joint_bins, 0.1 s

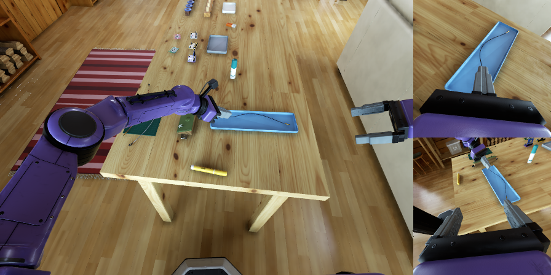R joints 100 90 73 82 122 92 -118, 480 -444 188, 27 80 -53, 95 -32 0, 94. L joints 89 3 54 50 5 -32 109, 656 -99 55, 24 -76 -60, -95 -30 0, 0. Torso joints 729. Camera 124 -3 635, 59 -2 -81, -4 -100 0

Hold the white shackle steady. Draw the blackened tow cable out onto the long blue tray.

128 128 128 128 128 128 128 255 124 126 129 122 129 126 126 0 128
